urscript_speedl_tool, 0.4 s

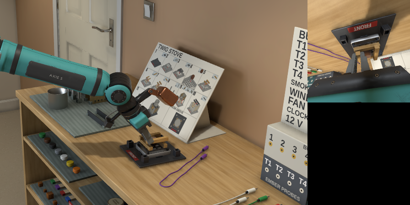R 12 721 1508, 45 86 23, -45 0 89, 12. Base. Camera 795, 2 36 93, 100 -4 0

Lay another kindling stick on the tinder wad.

speedl(in_tool([0.007, -0.002, 0.011, 0.00, 0.00, 0.00]), a=5)
rq_move(255)
set_base([0.000, 0.000, 0.000])
